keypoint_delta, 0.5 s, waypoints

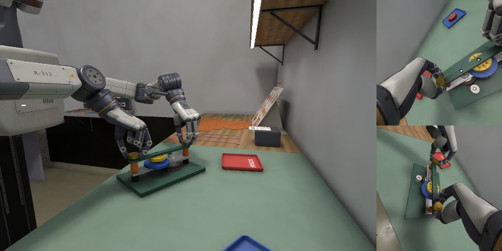R -160 199 575, 0 100 -1, 96 1 29, 22, tips 16 29 124, 24 65 125, 6 67 126, -10 42 56, -22 42 51. L -12 200 707, 0 100 0, -66 0 75, 23, tips 16 -28 124, 23 -65 125, 6 -67 126, -10 -42 56, -22 -42 51. Base. Camera 1121, 0 20 98, 100 0 0

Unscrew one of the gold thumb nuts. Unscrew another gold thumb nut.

R500501497530500490473499516t499515496i499492498m500490496r500500500l501499500 L502500500499500468501500532t500485496i500507498m500510497r500500500l500500500 B499500500
